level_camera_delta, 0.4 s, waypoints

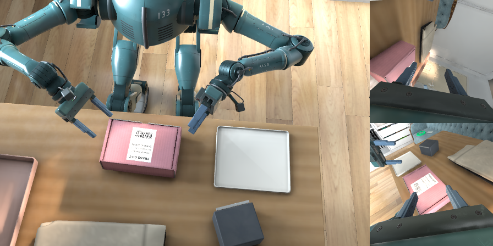R -242 1144 566, 70 57 -43, -53 0 -85, 70. L 32 1144 556, -56 22 -80, -3 -97 -24, 70. Base. Camera 1315, 1 90 45, 100 -1 0

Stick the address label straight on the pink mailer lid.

done
